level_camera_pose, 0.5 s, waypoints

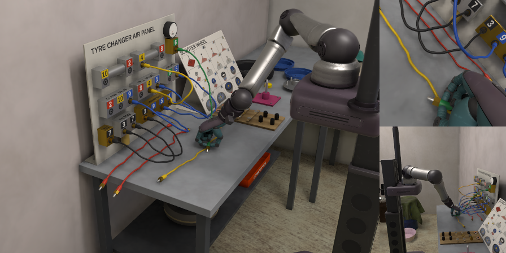R 76 811 1444, 0 100 1, -98 0 22, 1, tips 18 34 105, 19 57 107, 7 43 71, -10 40 63, -21 40 57. Base. Camera 1616, 0 45 89, 100 -1 0
R519703611500600501402500522001t500500500i500500500m500500500r500500500l500500500 B500500500

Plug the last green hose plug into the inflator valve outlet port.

R519703611500600501402500522000t501514493i502487492m500500495r500500495l500501497
